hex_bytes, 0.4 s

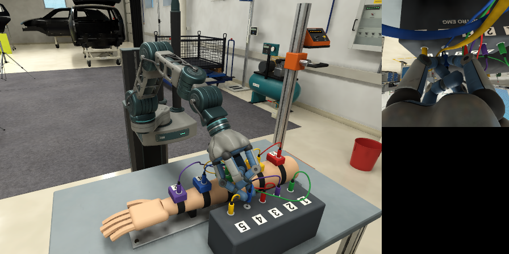R 144 381 454, 39 71 -59, 82 -56 -13, 0, tips 0 -15 159, 19 0 159, 0 -15 129, 24 0 98. Base. Camera 552, 0 42 91, 100 -1 0

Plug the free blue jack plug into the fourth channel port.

80E7F28138038077FFFFF800800800800800800800800800800800800800800800
